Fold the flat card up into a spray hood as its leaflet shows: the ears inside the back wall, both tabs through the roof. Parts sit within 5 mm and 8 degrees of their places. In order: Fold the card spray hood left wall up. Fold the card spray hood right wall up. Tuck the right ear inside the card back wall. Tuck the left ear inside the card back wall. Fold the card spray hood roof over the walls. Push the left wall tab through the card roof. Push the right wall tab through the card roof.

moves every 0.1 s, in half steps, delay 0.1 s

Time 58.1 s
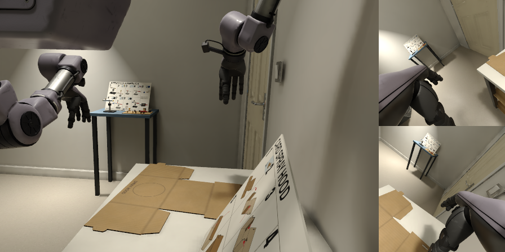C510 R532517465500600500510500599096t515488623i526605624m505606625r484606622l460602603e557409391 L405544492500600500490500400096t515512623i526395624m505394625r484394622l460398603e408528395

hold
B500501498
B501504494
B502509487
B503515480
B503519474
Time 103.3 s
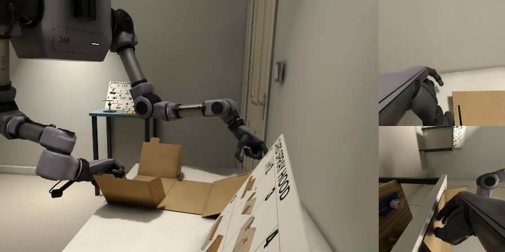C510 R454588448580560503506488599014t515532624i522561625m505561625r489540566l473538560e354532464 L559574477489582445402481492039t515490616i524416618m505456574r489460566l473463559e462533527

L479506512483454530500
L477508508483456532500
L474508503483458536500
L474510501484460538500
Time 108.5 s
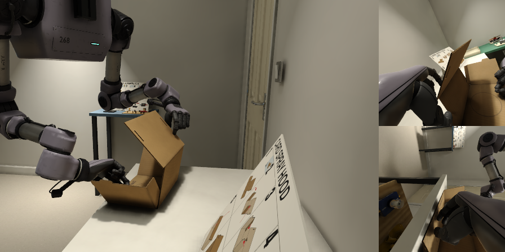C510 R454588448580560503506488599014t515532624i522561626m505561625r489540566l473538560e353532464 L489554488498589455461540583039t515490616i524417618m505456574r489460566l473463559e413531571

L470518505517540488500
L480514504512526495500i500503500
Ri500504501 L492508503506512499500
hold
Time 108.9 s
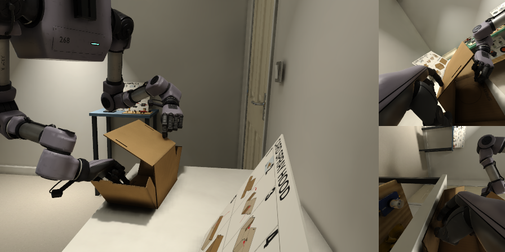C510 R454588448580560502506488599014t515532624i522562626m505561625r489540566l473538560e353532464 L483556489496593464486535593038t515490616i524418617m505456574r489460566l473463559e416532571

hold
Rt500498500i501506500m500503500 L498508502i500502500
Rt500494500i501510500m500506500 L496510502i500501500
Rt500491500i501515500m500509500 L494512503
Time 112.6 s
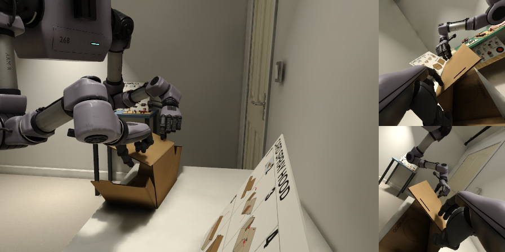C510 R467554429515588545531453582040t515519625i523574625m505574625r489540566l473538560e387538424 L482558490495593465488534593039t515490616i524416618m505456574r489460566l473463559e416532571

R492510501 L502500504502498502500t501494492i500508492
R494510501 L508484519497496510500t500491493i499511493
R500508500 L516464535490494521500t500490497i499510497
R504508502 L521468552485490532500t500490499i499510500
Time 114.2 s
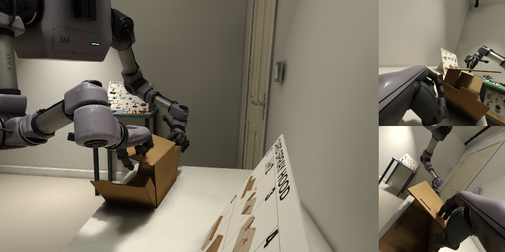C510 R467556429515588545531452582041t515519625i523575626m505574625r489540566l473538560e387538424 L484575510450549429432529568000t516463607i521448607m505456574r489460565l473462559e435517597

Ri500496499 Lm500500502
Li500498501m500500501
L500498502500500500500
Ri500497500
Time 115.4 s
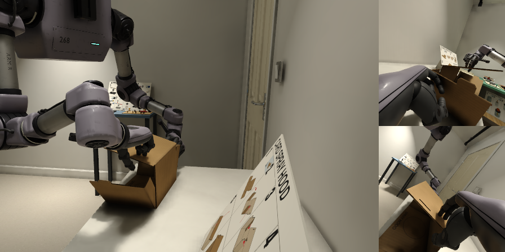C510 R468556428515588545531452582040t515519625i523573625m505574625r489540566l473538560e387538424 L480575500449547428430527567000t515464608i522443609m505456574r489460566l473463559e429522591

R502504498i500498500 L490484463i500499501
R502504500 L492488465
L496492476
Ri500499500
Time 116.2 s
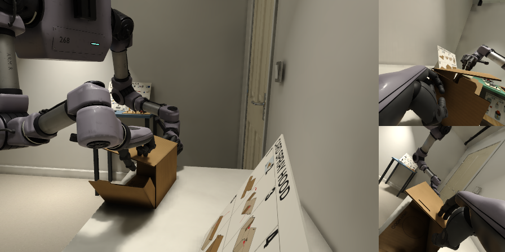C510 R468556428515588545531452582040t515519625i523573626m505574625r489540566l473538560e388537424 L478572492449547428430527566000t515465608i522442610m505456574r489460566l473463559e425526585

Ri500500499 L497498492
Ri500501500 L497496488i500500499
L497496488
R498506500
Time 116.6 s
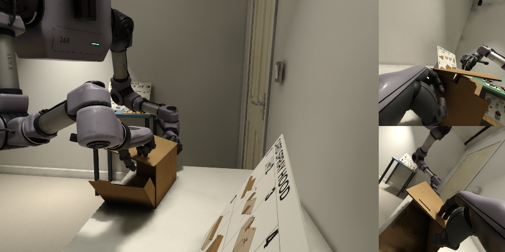C510 R469556428515588545531452582040t515519625i523574625m505574625r489540566l473538560e388537424 L477571491449547428431527567000t515465608i522443609m505456574r489460566l473463559e424526584

R496508500
R496510502
R496510502
L500500498i500500501
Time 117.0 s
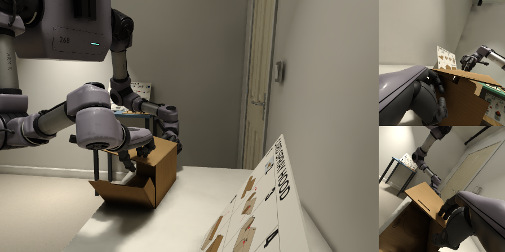C510 R468557428515588545531452582040t515519625i523574625m505574625r489540566l473538560e388537424 L477571490449547428431527566000t515465608i522442609m505456574r489460566l473463559e423527583

R496508502
R496508502i500499500 L498498496
L497498494
L495498492i500498501
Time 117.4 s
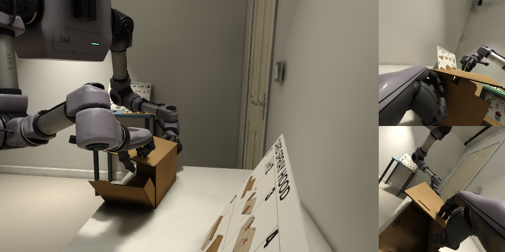C510 R468557428515588546531452582040t515519625i523575625m505574625r489540566l473538560e387537424 L477571489449547428430527566000t515465608i522444609m505456574r489460566l473463559e423527583

L495498492
L495498492
Ri500498500 L497498494i500497501
Li500497501
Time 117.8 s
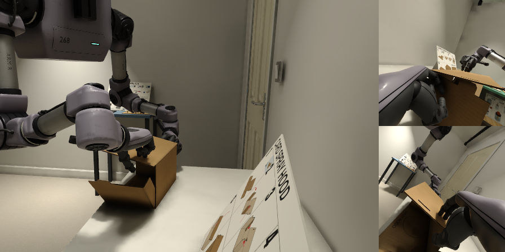C510 R468557428515588546531452582040t515519625i523575625m505574625r489540566l473538560e387537424 L477570488449547428430527566000t515464608i522443609m505456574r489460566l473463559e422527582

hold
hold
L504488516501504494500t500504500i500494501
L509476531503510486500t500507500i501489501
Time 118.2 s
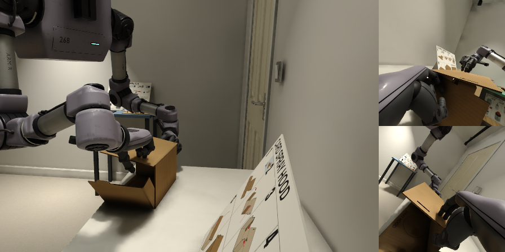C510 R468557428515588545531452582040t515519625i523574625m505574625r489540566l473538560e387538424 L477570488449547428431528566000t515465608i522442610m505456574r489460566l473463559e422528581

L511468533502516478500t500510501i501487500
L508466517501518472500t500511500i501490499
L505464508503520470500t501511500i501493499
Ri500499501 L504468504503520470500t500511501i500493501
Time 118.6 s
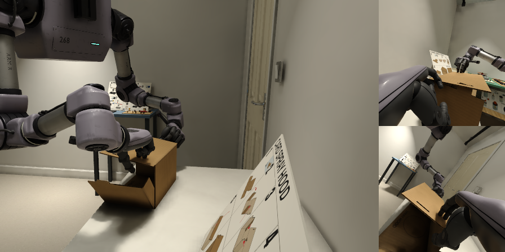C510 R468557428515588545531452582040t515519625i523574625m505574625r489540566l473538560e387538424 L479564494451557434444537574020t515477608i523428610m505456574r489460566l473463559e429522590

L504470504503520470500t500511506i501491506
L504472500503520470500t500511511i501491510
L504474498503520470500t500509511i501491511
L504478496503520470500
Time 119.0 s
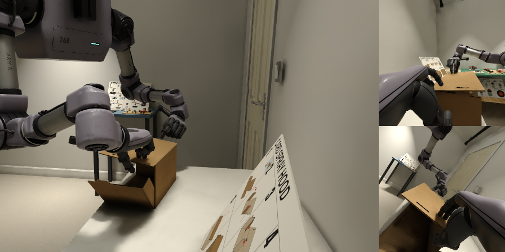C510 R468557428515588545531452582040t515519625i523574626m505574625r489540566l473538560e387538424 L480558494456569442465546582040t515491617i524416618m505456574r489460566l473463559e434520593

Ri500500499 L502484496503520470500
L501486494501520470500
Ri500500499 L501488492503522470500
L499492490503522470500
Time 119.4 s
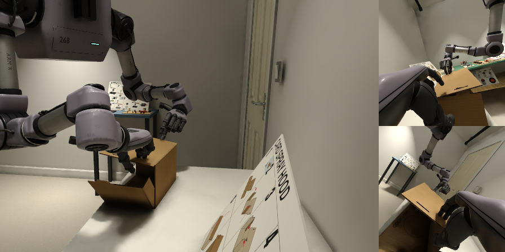C510 R468558428515588545531453582040t515519625i523574625m505574625r489540566l473538560e387538424 L481555493464578449488550586045t515494622i524412623m505456574r489460566l473463559e437521592

L499496488503520470500
L499500486503518470500
L496512484501516474500
L492524481502514480500
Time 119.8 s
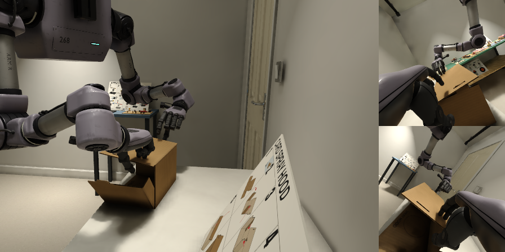C510 R468558428515588545531453582040t515519625i523575625m505574625r489540566l473538560e387538424 L481555491476586455511548587045t515494622i524412623m505456574r489460566l473463559e436525586

L491526487
L495518494
hold
hold
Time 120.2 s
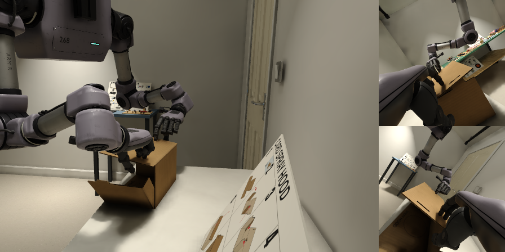C510 R468558428515588545531453582040t515519625i523575625m505574625r489540566l473538560e387538424 L480559489479588457518547586045t515494622i524412623m505456574r489460566l473463559e432530578

Ri500499501 Li500501500
hold
R500498498500502502500t500503500m500498500
R498482482507510505500t500506500i500496500m500495500
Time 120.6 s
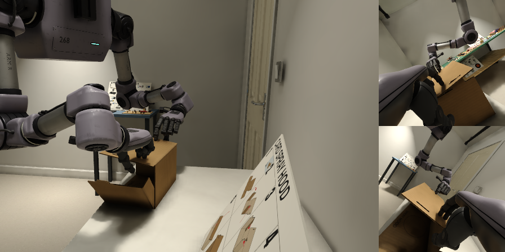C510 R468558428515588545531453582040t515519625i523574626m505574625r489540566l473538560e387538424 L480559489479588457518547586045t515494622i524412623m505456574r489460566l473463559e432530578

R494466464515520509500t500509500i499492500m500492500
R489468449523528514500t500510500i499490500m500490500
R487484447528534517500t500510500m500489500
R485496447530538517500t500504500i499493499m500495500
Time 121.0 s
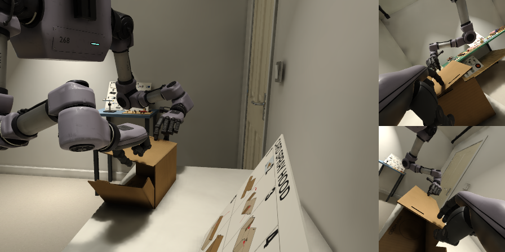C510 R466552421515583553547447571020t515530625i522565626m505564625r489540566l473538560e381536415 L480559489479588457518547586045t515494622i524412623m505456574r489460566l473463559e432530578

R485502449530540517500t500504500i499494500m500496500
R483506449532540519500t501508497i499494498m500496498r500500499l500500499 Li500502500
R483510451532540519500t500501500i500498500m500499500
R483516453532538517500t500499500
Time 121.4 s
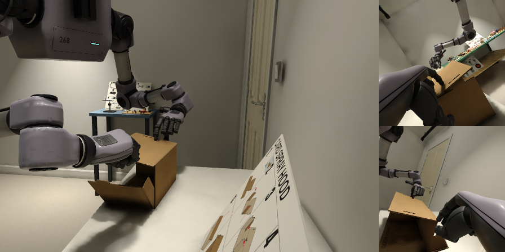C510 R463552411522573565570442541005t516538623i521557625m505558624r489540566l473538559e367530403 L480559489479588456518547586045t515494622i524412623m505456574r489460566l473463559e432530578

R482524458534536517500m500501501
R480538466536532517500r500500501 Li500502500
R479556474538530518500
R483576488538524516500 Li500502500
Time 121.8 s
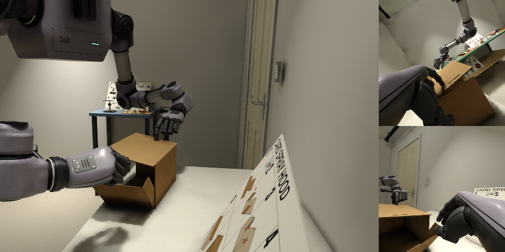C510 R460558403531558575584446508009t515535624i521559626m505559625r489540566l473538559e357526399 L480559489479588456518547586045t515494622i524412623m505456574r489460566l473463559e432530578

R484584504533518513500
R491580527527512509500 Li500503500
R496566545517508506500
R505528546
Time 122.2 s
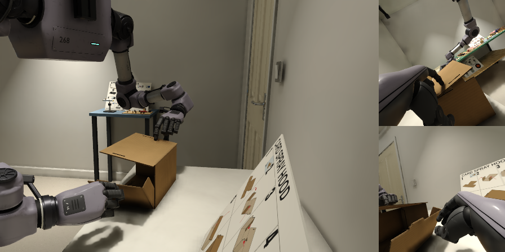C510 R457573405536543583588454486009t515535624i521559626m505559625r489540566l473538559e358529405 L480559489479588457518547586045t515494622i524412623m505456574r489460566l473463559e432530578

R506496540502502502500
R507478533500500500500
R507476533
R508478537
